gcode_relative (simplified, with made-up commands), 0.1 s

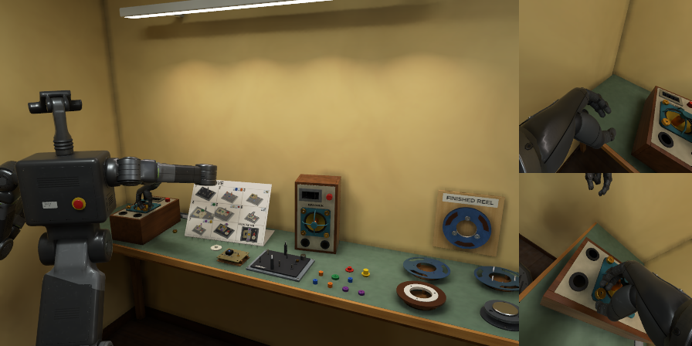R 419 -176 159, 1 -1 -100, 52 85 0, 28, tips 15 25 124, 24 68 125, 6 68 126, -10 41 62, -22 40 57. L 403 130 221, 25 -66 -71, -94 -35 0, 29, tips 15 -25 124, 24 -68 125, 6 -69 126, -10 -40 66, -21 -39 60. Base. Camera -1505 -610 836, 96 -7 -26, -8 -100 -2

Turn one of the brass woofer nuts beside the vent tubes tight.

T1 G91 G1 X0.4 Y-0.3 Z0.4 A-0.1 B0.0 C9.0 S28.2
T2 G91 G1 X0.3 Y0.1 Z-0.1 A0.0 B0.0 C0.0 S29.2
